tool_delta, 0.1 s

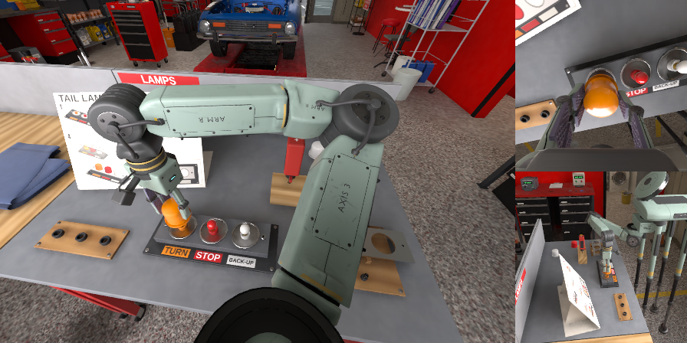R -199 393 271, 0 100 0, 92 0 -40, 53. Base. Head 8 45. Camera 509, 0 71 71, 100 0 0

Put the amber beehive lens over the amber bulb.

R499499522500499500495 B500500500 E500500
